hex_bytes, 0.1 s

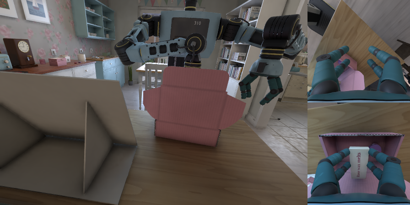R 142 209 508, 0 100 0, 98 0 -22, 38, tips 19 -26 130, 19 28 131, -19 27 131, -19 -27 131. L 376 153 465, 0 100 0, 53 0 -85, 43, tips 19 30 131, 19 -30 131, -19 -30 131, -19 30 131. Base. Camera 323, 2 38 92, 100 -5 0

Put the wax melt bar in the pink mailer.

8007FF84D800800800CAB8008008008008008008008008008008008008008008008008008009BF800800800800800800800800800800800800800800800
